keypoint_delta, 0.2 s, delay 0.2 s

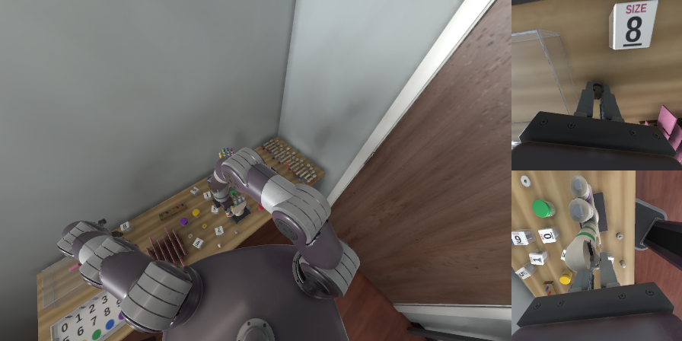R -142 775 363, 1 100 -1, 62 -1 -78, 16. L -677 919 224, 0 100 -1, 93 0 36, 16. Base. Camera 941, 0 79 61, 100 0 0

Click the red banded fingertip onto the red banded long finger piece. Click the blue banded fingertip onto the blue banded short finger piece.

R501506499509499489489499514 L500500500485500494515500506 B500500500
